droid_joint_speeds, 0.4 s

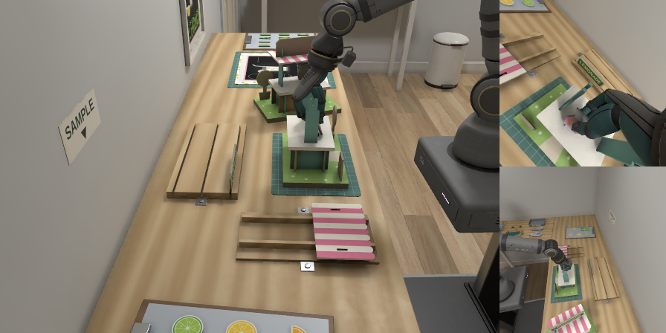R joints 38 10 39 106 -1 51 1, 458 17 939, -36 9 -93, 93 3 -36, 0, tips 13 33 105, 17 45 105, 3 44 105. Torso joints 468. Base. Camera 609 879 1385, 0 -84 -55, -100 1 -1

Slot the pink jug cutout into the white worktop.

[-0.03, 0.08, -0.02, -0.06, -0.05, -0.02, 0.03, 0.99, 0.000, 0.000, 0.000, 0.000, 0.000, 0.000, 0.000, 0.000, 0.000, 0.000, 0.000, 0.000, 0.000]
